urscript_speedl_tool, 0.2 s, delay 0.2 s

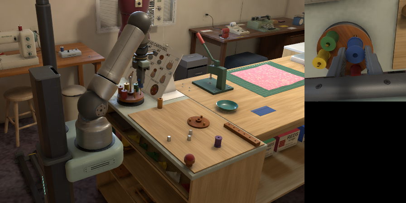R -46 654 1617, 0 100 0, 52 0 -85, 30. Base. Camera 786, 1 44 90, 100 -3 0

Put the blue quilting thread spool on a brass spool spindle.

speedl(in_tool([-0.002, 0.000, 0.096, 0.00, 0.00, 0.00]), a=5)
rq_move(255)
set_base([0.000, 0.000, 0.00])
